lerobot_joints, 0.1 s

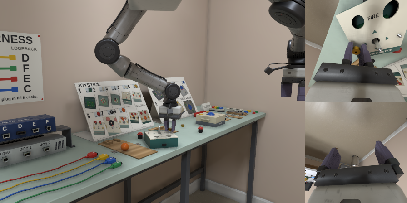R joints 59 -6 -88 50 62 -75 60, 537 87 247, 0 0 -100, 0 100 0, 94. L joints -41 -2 10 105 6 -64 60, 93 290 68, 1 0 -100, -95 32 -1, 20. Torso joints 735. Base. Camera -45 -825 362, 5 99 -15, 100 -5 1
{"right_j1.pos": 58.6, "right_j2.pos": -5.7, "right_j3.pos": -88.1, "right_j4.pos": 50.5, "right_j5.pos": 62.1, "right_j6.pos": -74.5, "right_j7.pos": 59.6, "right_grip.pos": 100, "left_j1.pos": -41.1, "left_j2.pos": -1.7, "left_j3.pos": 10.4, "left_j4.pos": 105.0, "left_j5.pos": 6.1, "left_j6.pos": -63.7, "left_j7.pos": 59.7, "left_grip.pos": 21, "t1.pos": 734.7, "forward.pos": 0.0, "left.pos": 0.0, "turn_left.pos": 0.0}

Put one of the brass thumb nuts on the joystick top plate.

{"right_j1.pos": 58.7, "right_j2.pos": -5.7, "right_j3.pos": -88.0, "right_j4.pos": 50.5, "right_j5.pos": 62.1, "right_j6.pos": -74.6, "right_j7.pos": 59.6, "right_grip.pos": 100, "left_j1.pos": -41.5, "left_j2.pos": -0.9, "left_j3.pos": 9.7, "left_j4.pos": 105.8, "left_j5.pos": 6.3, "left_j6.pos": -64.2, "left_j7.pos": 60.8, "left_grip.pos": 15, "t1.pos": 734.4, "forward.pos": -0.1, "left.pos": -0.1, "turn_left.pos": 0.0}
